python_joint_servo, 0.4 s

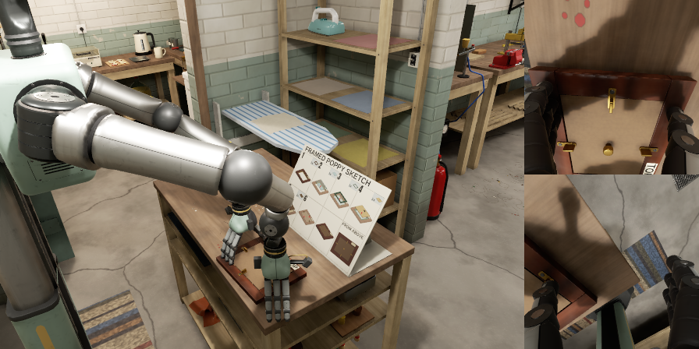R joints 74 38 -117 85 -58 -11 -106, 468 -286 59, -5 -9 -99, -44 -89 10, 126, tips 0 -77 145, 23 74 147, 0 74 147, -23 74 147. L joints 57 4 -93 57 -63 -21 -34, 492 -25 30, 0 -8 -100, 99 13 -1, 126, tips 0 79 144, 23 -77 145, 0 -75 146, -23 -73 147. Torso joints 902. Base. Camera 123 -984 878, 37 79 -48, 89 -45 -5
right.servo_j([1.290, 0.665, -2.049, 1.491, -1.008, -0.191, -1.846])
right.gripper.move(0.126)
right.move_thumb(0.000, -0.077, 0.145)
right.move_index(0.023, 0.074, 0.147)
right.move_middle(0.000, 0.074, 0.147)
right.move_ring(-0.023, 0.074, 0.147)
left.servo_j([0.997, 0.062, -1.628, 1.002, -1.104, -0.372, -0.594])
left.gripper.move(0.126)
left.move_thumb(0.000, 0.079, 0.144)
left.move_index(0.023, -0.077, 0.145)
left.move_middle(0.000, -0.075, 0.146)
left.move_ring(-0.023, -0.073, 0.147)
torso.move(0.902)
base.move(0.000, 0.000, 0.000)

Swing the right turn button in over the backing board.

right.servo_j([1.237, 0.641, -2.023, 1.480, -1.003, -0.217, -1.727])
right.move_thumb(0.000, -0.076, 0.145)
right.move_index(0.023, 0.073, 0.147)
right.move_middle(0.000, 0.073, 0.147)
left.servo_j([0.975, 0.059, -1.646, 0.978, -1.054, -0.373, -0.622])
left.gripper.move(0.121)
left.move_thumb(0.000, 0.059, 0.151)
left.move_index(0.023, -0.043, 0.153)
left.move_middle(0.000, -0.064, 0.150)
left.move_ring(-0.023, -0.073, 0.146)
torso.move(0.901)
